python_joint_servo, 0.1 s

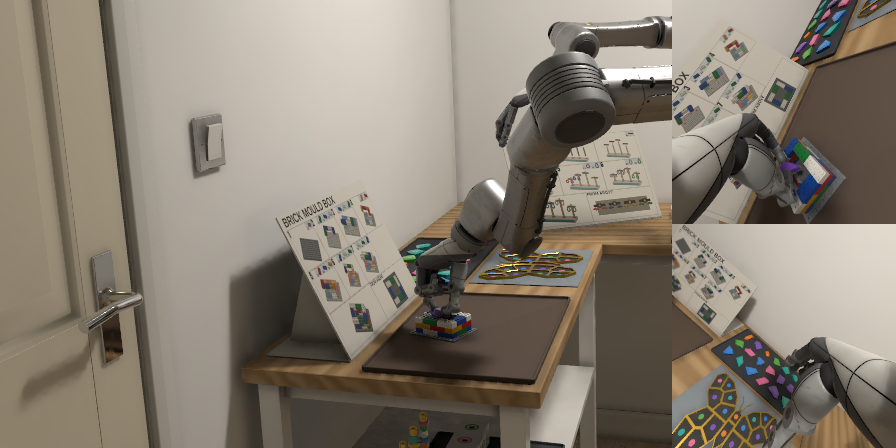R joints 35 103 -28 112 -92 58 -149, 526 -421 296, 0 0 -100, 100 0 0, 104, tips 9 -10 133, 25 112 135, 7 113 135, -11 113 131. L joints 87 44 -117 102 26 -37 80, 682 87 46, 14 18 -97, -79 62 0, 3, tips 17 -36 122, 18 -65 123, 7 -47 72, -11 -45 64. Torso joints 721. Camera 469 1637 528, 24 -95 -19, -97 -23 -6
right.servo_j([0.614, 1.801, -0.481, 1.959, -1.613, 1.014, -2.608])
right.gripper.move(0.104)
right.move_thumb(0.009, -0.010, 0.133)
right.move_index(0.025, 0.112, 0.135)
right.move_middle(0.007, 0.113, 0.135)
right.move_ring(-0.011, 0.113, 0.131)
left.servo_j([1.515, 0.765, -2.039, 1.789, 0.451, -0.645, 1.390])
left.gripper.move(0.003)
left.move_thumb(0.017, -0.036, 0.122)
left.move_index(0.018, -0.065, 0.123)
left.move_middle(0.007, -0.047, 0.072)
left.move_ring(-0.011, -0.045, 0.064)
torso.move(0.721)

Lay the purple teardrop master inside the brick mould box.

left.servo_j([1.504, 0.768, -2.030, 1.777, 0.466, -0.608, 1.388])
left.gripper.move(0.000)
left.move_thumb(0.018, -0.040, 0.121)
left.move_index(0.019, -0.062, 0.122)
